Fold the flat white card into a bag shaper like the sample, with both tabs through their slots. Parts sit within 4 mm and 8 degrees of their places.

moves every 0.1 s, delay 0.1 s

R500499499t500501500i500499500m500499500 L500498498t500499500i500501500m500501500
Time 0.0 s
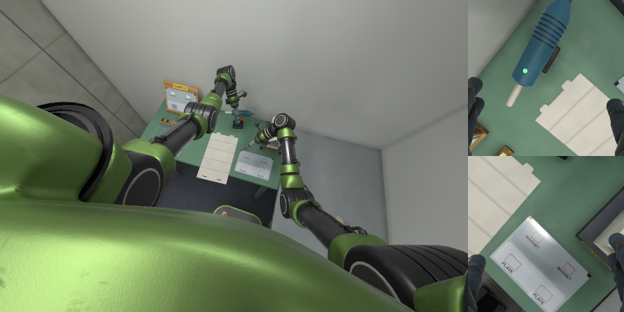C565 R529695364483595528584500554126t500425646i512574647m488574647e553644271 L498691416506599514536511407126t500575645i512426647m488426647e467613343

R495502496501503497500t500509500i500491500m500491500 L501499496500498500500t500491500i500509500m500509500
R487505492503507493500t500512500i500488500m500488500 L502499492499495500500t500488500i500512500m500512500
R477511483505513489500t500511499i500489499m500489499 L504500486499491500500t500489500i500511500m500511500
R470517472508520485500t500510499i500490499m500490499 L507499480498487500500t500489500i500511500m500511500
R472521462511524484500t500511500i500489500m500489500 L510501475498484500500t500489500i500511500m500511500
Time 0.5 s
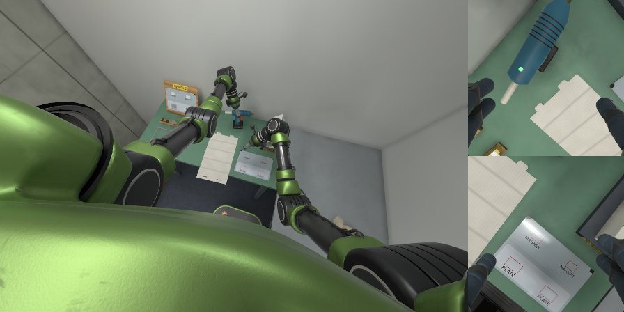C566 R523699360499594533590487541102t500439645i512559647m488559647e550648262 L499692412505599513545510411103t500561646i512440647m488440647e467619337

R478523455513527485500t500512500i500488500m500488500 L512502472498483500500t500489500i500511500m500511500
R487523451515526489500t500502500i500499500m500499500 L513505471497482500500t500489500i500511500m500511500
R495524448516524492500t500511500i500492500m500492500 L515507470497482500500t500496500i500503500m500503500
R501522447517521496500t500504500i500496500m500496500 L516511469497481500500t500483499i500513500m500513500
R504520446518518499500t500505500i500495500m500495500 L516515467497480500500t500497500i500503500m500503500
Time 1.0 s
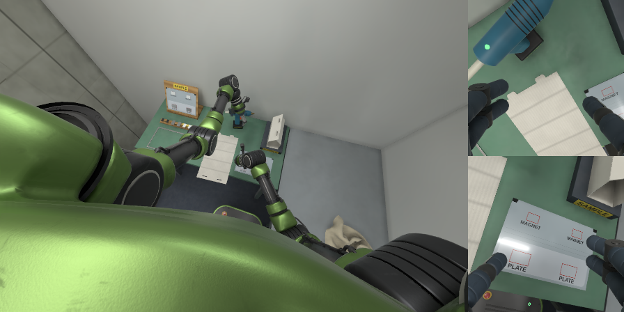C565 R518710340530583547594466499077t500453646i512547647m488547647e553653234 L505694401501600510567506426074t500546646i512454647m488454647e467631326

R504515446519514502500t500509500i500493500m500493500 L515520466497479500500t500484498i500513499m500513499
R503510446520509505500t500521497i500484499m500484499 L515525465497478500500t500505500i500497500m500497500
R500503449519503509500t500499500i500499500m500499500 L513529468497479499500t500506500i500496500m500496500
R496497453518498511500i500505500m500505500 L510531473497480499500
R493492461515496512500t500488501 L506529481498484499500
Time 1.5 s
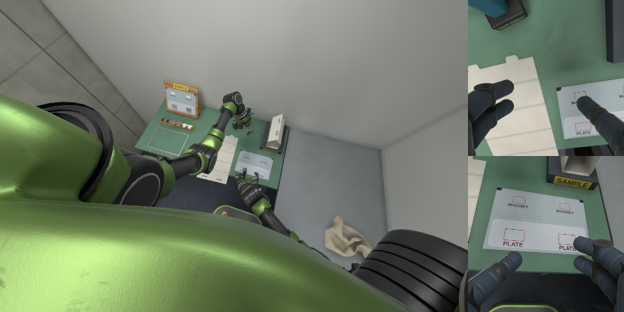C565 R518713318530569565595478479065t500459645i512541647m488541647e571649213 L511706387499600505588503452071t500545646i512456647m488456647e465640313

R492491469511494510500 L504524487498488500500
R493493480507495507500 L501516492499492500500
R495496490503497504500
hold
hold
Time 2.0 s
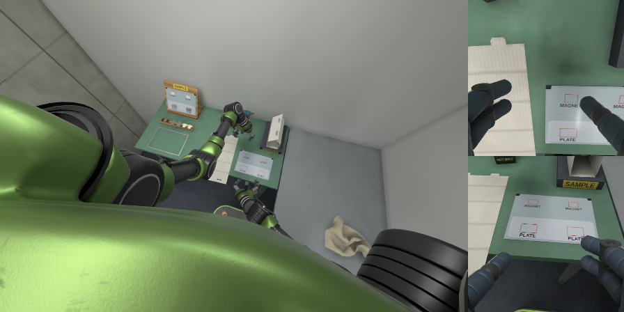C565 R515710309519565574598490483074t500454646i512545646m488545646e580645207 L512712383499600503593502463073t500546646i512455647m488455647e465642309

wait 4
R500500498 L500499499
hold
hold
hold
B500501500
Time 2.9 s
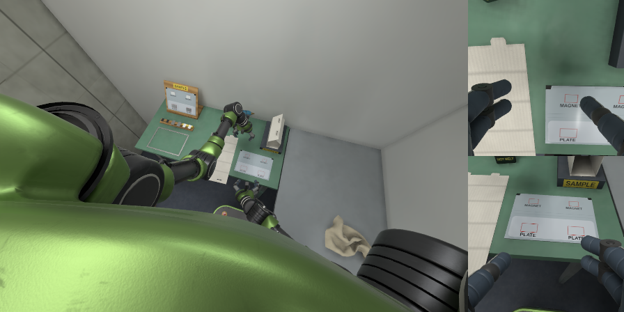C565 R516710309519565574598490483074t500454646i512545646m488545646e580645207 L512712383499600503593502463073t500546646i512455647m488455647e465642309

B503508500
R499499499 L499499499 B506520501
B510533501
B514544502
B517552502
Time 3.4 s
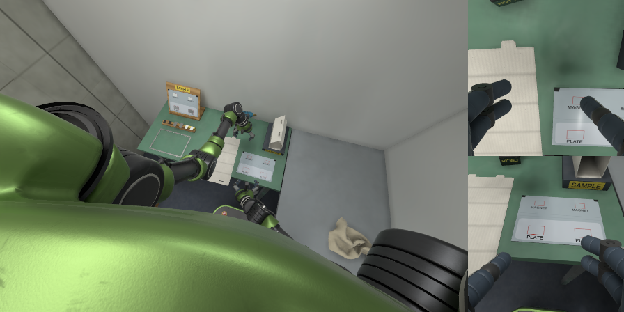C565 R514710310519565574598491483074t500454646i512545646m488545646e575645212 L510712385498600504593503463073t500546646i512455647m488455647e459642313

B518557503
B518558502
B517555502
B515549502
B513540502
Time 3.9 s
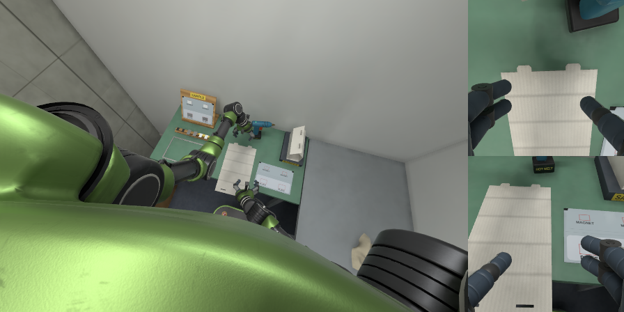C565 R516710308520565574598490483074t500454646i512545646m488545646e579645208 L513713383499600503593502463073t500546646i512455647m488455647e464642309

B510530501
B505517501
hold
hold
hold
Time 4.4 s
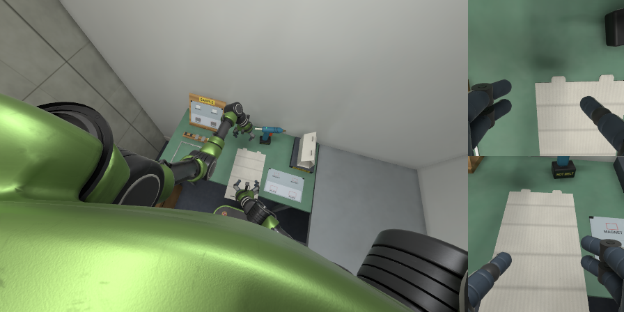C566 R517710308520565573598490483074t500454646i512545646m488545646e582645205 L513712382499600503593502463073t500546646i512455647m488455647e466642307

hold
hold
hold
hold
hold
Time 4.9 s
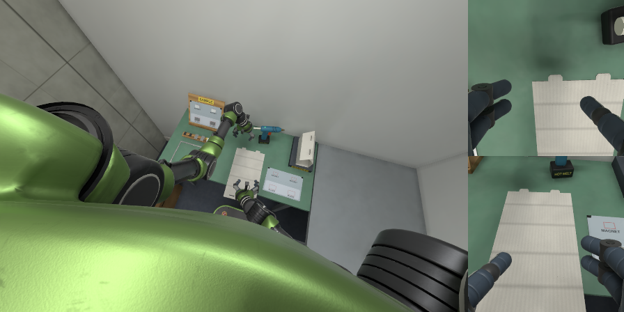C565 R516710309519565574598490483074t500454646i512545646m488545646e580645207 L512712383499600503593502463073t500546646i512455647m488455647e465642309

hold
hold
hold
hold
R499501500 L499501500
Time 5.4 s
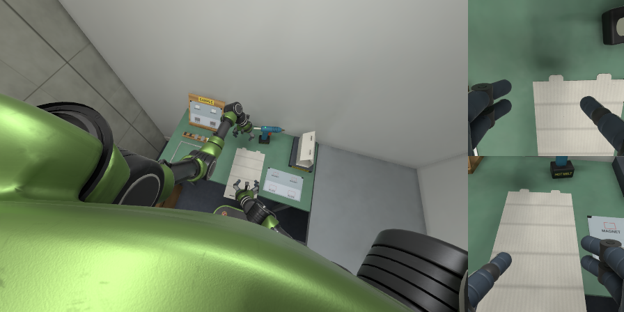C565 R515710309519565574598490483074t500454646i512545646m488545646e580645208 L512712383499600503593502463073t500546646i512455647m488455647e464642309

R499507499e500507500 L499507500e500507501
R499515499e500516500 L499515499e500516500
R500524499e500524500 L500523499e500523500
R500529499e499526501 L500528499e500525501
R500529499e499526501 L500529499e501525502
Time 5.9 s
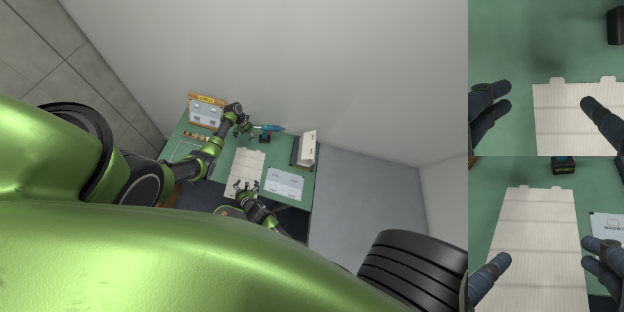C565 R516711309519565574598490483074t500454646i512545646m488545646e580646207 L512713383499600503593502463073t500546646i512455647m488455647e465643309

R499525499e500525500 L500525499e500525501
R499518499e501523499 L499517499e500524500
L499508499
hold
hold
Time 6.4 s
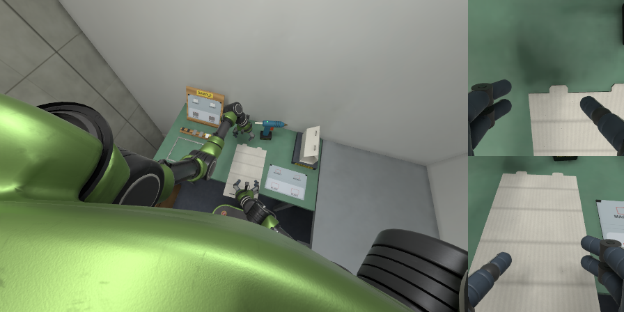C565 R516710309519565574598490483074t500454646i512545646m488545646e580645207 L512712383499600503593502463073t500546646i512455647m488455647e465642309

hold
L500500499
hold
R501502506
R505509523
R509515537
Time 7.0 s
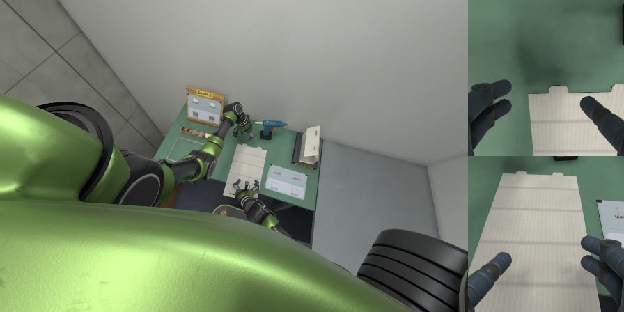C565 R516711312519565574598490483074t500454646i512545646m488545646e577646207 L512712383499600503593502463073t500546646i512455647m488455647e465642309

R510520540
R508523534501500500500
R506528523
R504528514
R502523505
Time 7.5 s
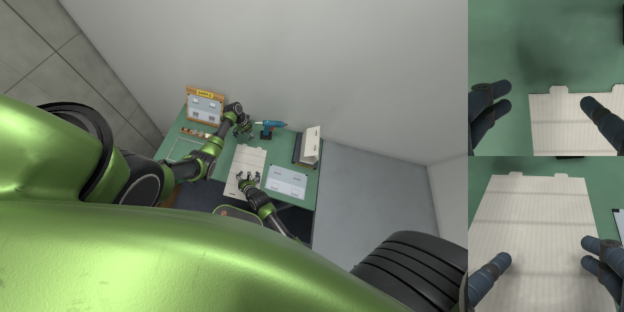C565 R520722326519564574598490483074t500454646i512545646m488545646e565650213 L512712383499600503593502463073t500546646i512455647m488455647e465642309

R500516501
R499510499
R498509498
R495509499 L500502500
R490509501 L500507501
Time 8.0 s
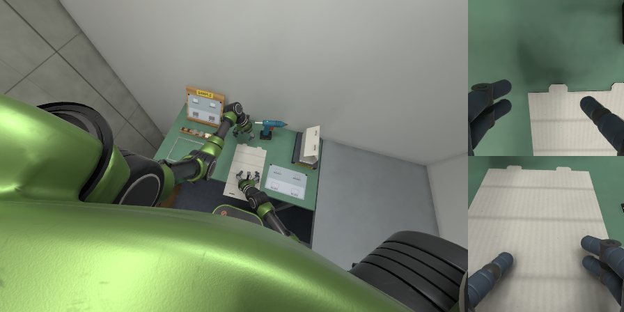C565 R519725327519563575598491483072t500458645i512545646m488548646e564650216 L512712384499600503593502463073t500546646i512455647m488455647e465642310

R485509502t500495500m500496500 L500514502
R482509503t500491501m500493501 L499520501
R483508502t500489501m500490501 L498523501
R487509501t500488501m500489501 L498520501
R493509499t500488500m500489501
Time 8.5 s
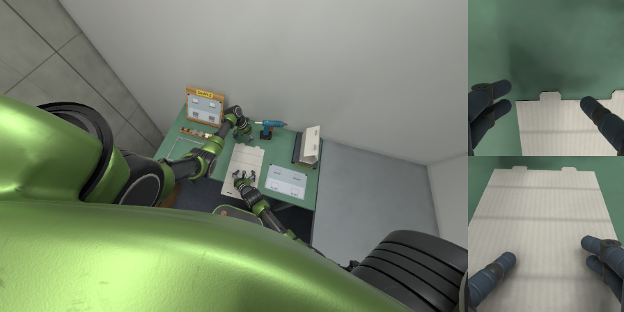C565 R512725329519563575598491483073t500457645i512545646m488549646e563651220 L512721384499600503593502463073t500546646i512455647m488455647e466641312

Rm500489501
Rt500492500 L500500499
Rm500494500
Rt500505500i500497500m500496500
Rt500513500i500493500m500494500 L502502499
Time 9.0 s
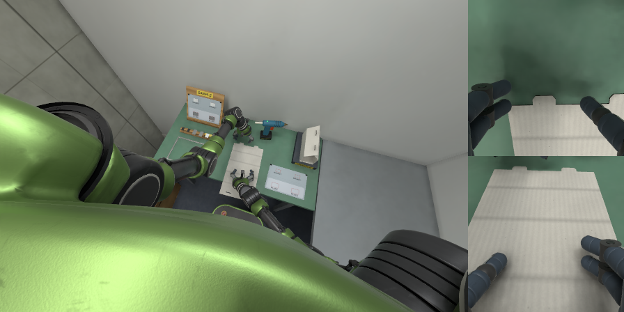C565 R511725330519563575598491483079t500449645i512545646m488545646e563651221 L512722384499600503593502463073t500546646i512455647m488455647e466641312

Rt500519499i500488500m500489500 L506507498
Ri500491499 L509511497
Rt500510500i500498500m500490500 L507512495
Rt500500501i500504500m500493500 L503510494
Rt500497501i500506501m500495501 L500507493
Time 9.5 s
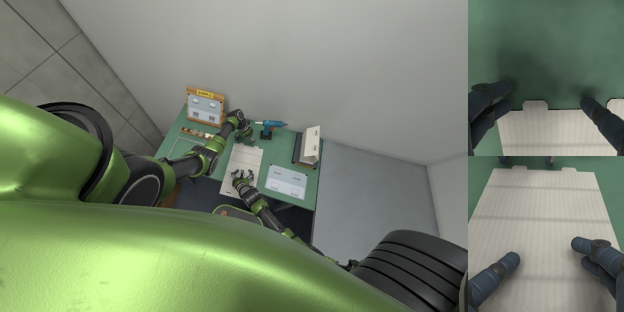C565 R512725330519563575598490483060t500463645i512536646m488545646e563651221 L515726383499600503593503463073t500546646i512455647m488455647e467640313

Rt500495501m500496501 L498504492
Rt500494500i500504500m500497500 L497503492t500501500
Ri500503500m500498501 L497503492
Rt500493501i500503500
Rt500493501m500499501 Lt500501500
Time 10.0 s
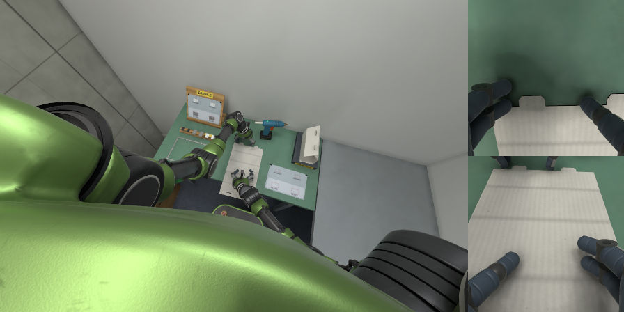C565 R512725330519563575598490483063t500463645i512542647m488544646e563651221 L514726381500600504593502463073t500546645i512455647m488455647e466641311

Ri500502500
Rt500493501
hold
Rm500500501
L497502497t500502501
L497500497
L497497497
L498492496t500501500
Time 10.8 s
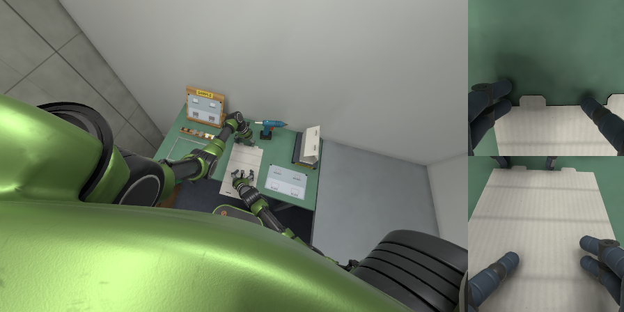C565 R512725329519563575598490483064t500462645i512544647m488544646e563651221 L514726381500600504593502464074t500547646i512455647m488455647e466642310

Rt500492501 L498488495
L498483494500501500500
L497479492503501499500
L496474488506501498500
L495470483511501498500
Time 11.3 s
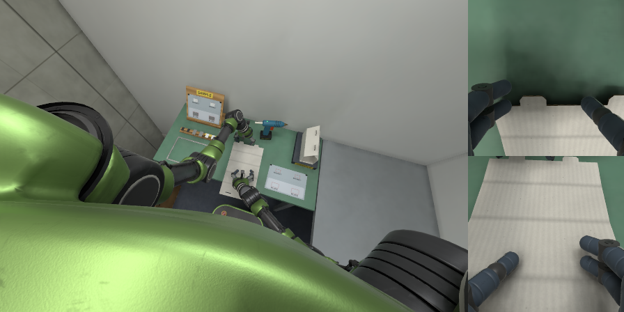C565 R512725329519563575598490483064t500462645i512544647m488544646e563651220 L514719380500600506593502464074t500547646i512455647m488455647e463645303

L493467478513501497500t500500499
L492467472515502497500
L491469467515502496500
L490473462516502497500t500499500
L488478460515501497500
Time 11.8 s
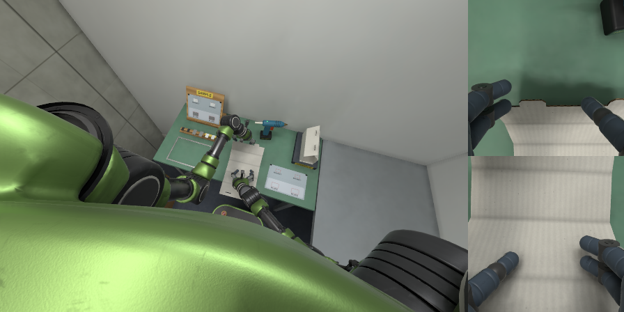C565 R512725329519563575598490483065t500462645i512544647m488544646e563651221 L511704371506596529594505465074t500546645i512455647m488455647e454652281

L488486460513501498500
L489494463510501498500
L491502470508502499500t500500501
L493509477505502500500
L495513485504501501500
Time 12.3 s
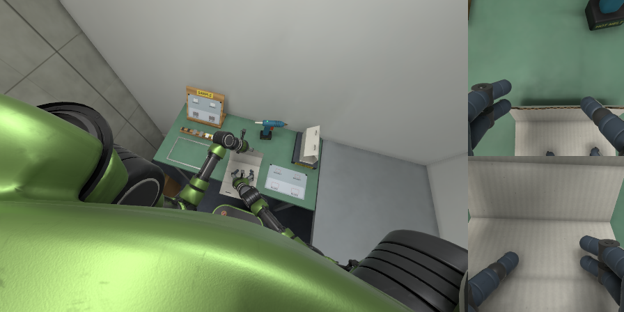C565 R512725330519563575598490483065t500462645i512544647m488544646e563651221 L508698357511588545594506466073t500546645i512455647m488455647e444652261

L496514490503501501500
L497516493
L498514496
L499510498500500500500
L500503502498500500500
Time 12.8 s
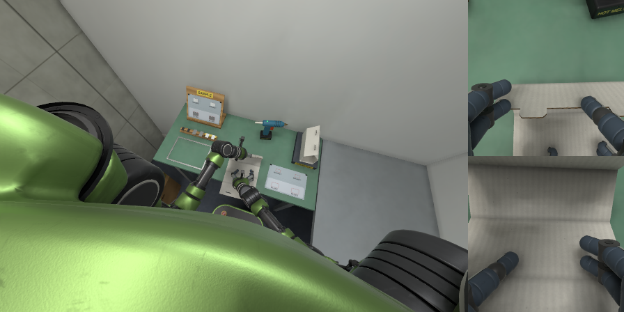C565 R512725330519563575598490483065t500462645i512544647m488544646e563651221 L507704353511587548593508465074t500547646i512455647m488455647e442652258

L502496509494500502500
L504492518489500503500
L507494530484500505500
L509498537480500505500
L510503540479500506500
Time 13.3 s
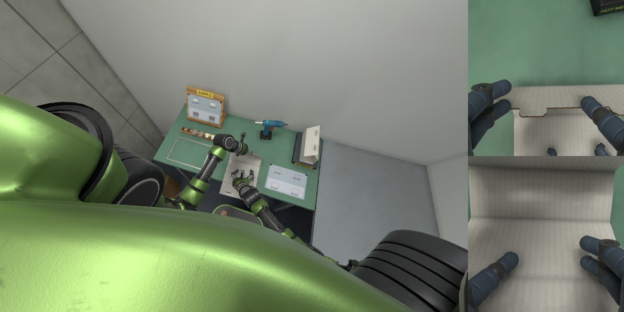C565 R512725330519563575598490483065t500462645i512544647m488544646e563651221 L508703360507593535593506464074t500546646i512455647m488455647e451653273

L509505537482500505500
L508505531487500504500
L505503523492500502500
L503501513
hold
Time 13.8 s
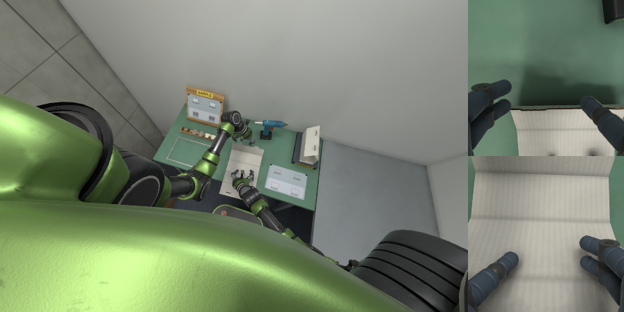C565 R512725329519563575598490483065t500462645i512544647m488544646e563651221 L512705373502599514593504463074t500546646i512455647m488455647e460649294

hold
hold
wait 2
L499501500
L499501501
hold
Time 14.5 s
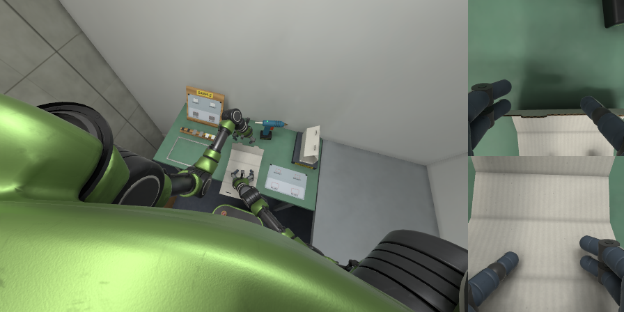C565 R512725330519563575598490483065t500462645i512544647m488544646e563651221 L512705374502599513593503463074t500546646i512455647m488455647e460649294

hold
L500500500
hold
Lt500498500i500502500m500502500
L494499506496495500500t500490500i500511500m500511500
L486497513491489500500t500489500i500512500m500512500
L481498516488485499500t500489500i500511500m500512500
L479501515487483499500t500493498i500505499m500505499
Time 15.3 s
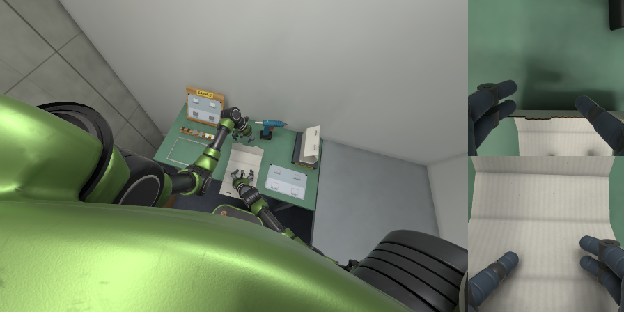C565 R512725330519563575598490483065t500462645i512544647m488544646e563651221 L509704377501600507596501471055t500537646i512465647m488465647e460647299

L480506510486483499500t500498500i500502500m500502500
L481509507486482500500t500493499i500506499m500506499
L482511504486482500500t500484496i500513497m500513497
L483513501487482500500t500500501i500501500m500501500
L484514499487483499500t500505501i500496501m500496501
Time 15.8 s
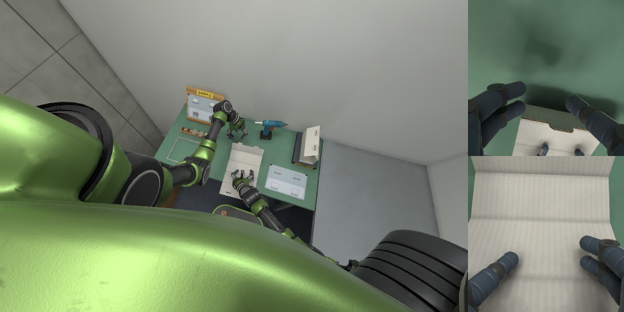C565 R512725330519563575598490483065t500462645i512544647m488544646e563651221 L501708380503599486600497498030t500523643i512476645m488476645e458645306

L485516497487483499500
L487517495487482499500
L489517493486482500500
L490516491486482500500t500501500
L492516490487483499500
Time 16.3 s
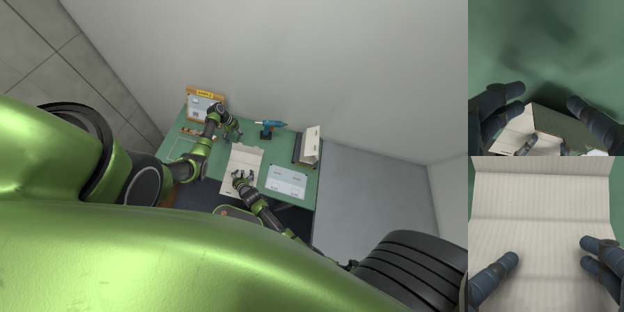C565 R512725330519563575598490483065t500462645i512544647m488544646e563651221 L495715378510594467597498526044t500531645i512470647m488470646e456644309

L494516488487483499500
L496516486487483499500
L499515485486483500500
L500513483487483500500
L499507478490487500500
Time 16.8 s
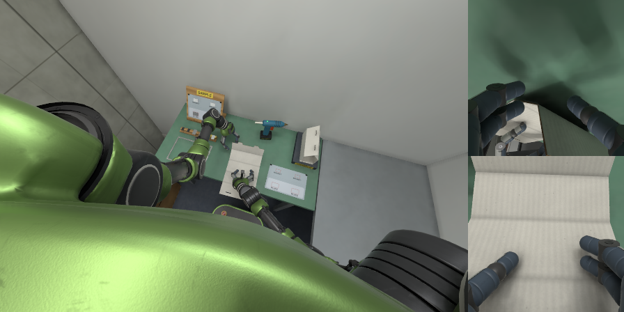C565 R512725330519563575598490483065t500462645i512544647m488544646e563651221 L494721372522585452587506550044t500531645i512470647m488470646e454644309

L498500472
L499494474499498499500
L502491480501500498500
L505491486502500496500
L508491486502500494500
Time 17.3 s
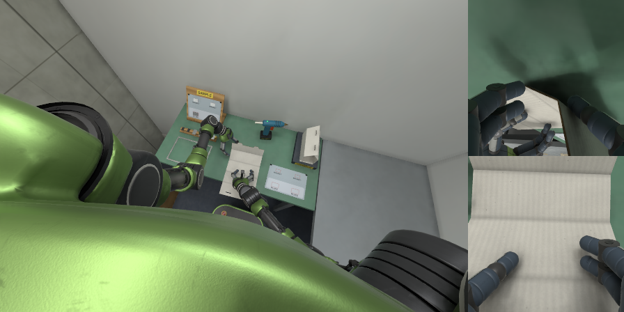C565 R512725330519563575598490483065t500462645i512544647m488544646e563651221 L494720362528582450582507557045t500532645i512470647m488470646e453649297

L508492485503500491500
L508493483504500489500
L508496482505500486500
L508498482506500483500
L507501482506501481500
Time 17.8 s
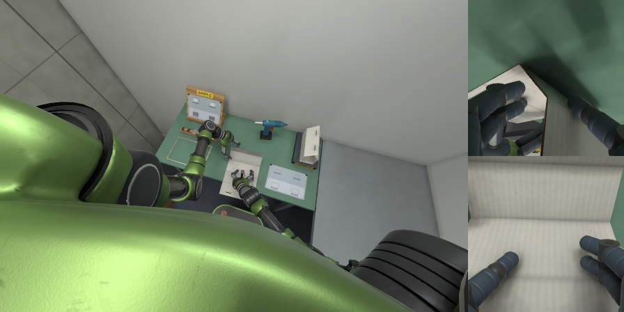C565 R512725330519563575598490483065t500462645i512544647m488544646e563651221 L498717355540580455582491557045t500532645i512470647m488470646e451651287

L507503482507501480500
L507505483507500479500t500499501
L507506485508500478500
L506507487509500480500
L505507489510500484500t500499500
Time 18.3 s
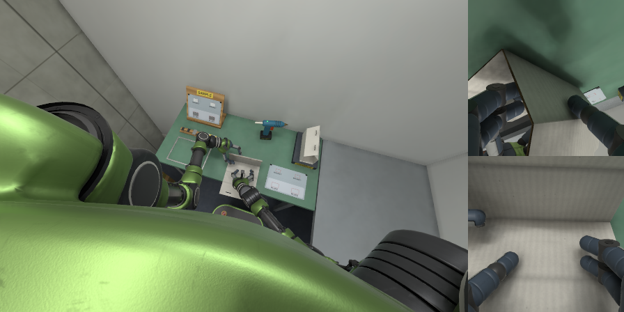C565 R512725330519563575598490483065t500462645i512544647m488544646e563651221 L502719348564568463574460554045t500532646i512470647m488470646e449652281

L503508492509500489500
L501508494508500494500
L500507497505500497500t500499499
L500506498503501499500
Lt500498499
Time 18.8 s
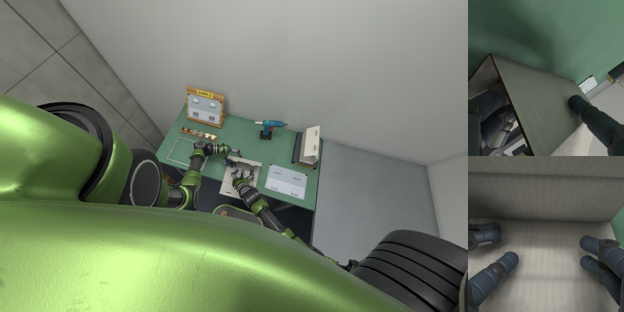C565 R512725330519563575598490483065t500462645i512544647m488544646e563651221 L503721346573562471567444548045t500533646i512472646m488470646e449652280

Lt500497499i500496501
Li500495502
Lt500496500i500494502
L501503500500500500500i500493502
Li500492502
R501508496t500493500i500501500 Li500491502
R505499493498499498500t500488501i500506501m500505501
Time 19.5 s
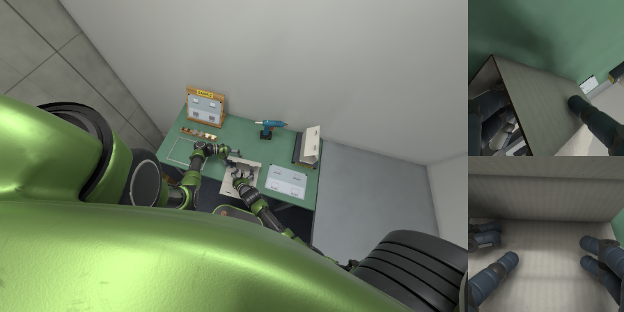C565 R512725330519563575598490483065t500462645i512544647m488544646e563651221 L503721346572563471568444548043t500532646i512473645m488470646e449652280

R510486489498496495500t500477502i500518502m500517502 Li500490502
R510477485499492491500t500471501i500525500m500527500 Li500489503
R504473484501489488500t500475499m500520499 Li500488503
R500476479501488486500t500484498i500514498m500514498 Lt500497499i500488503
R497480476501487485500 Li500487502
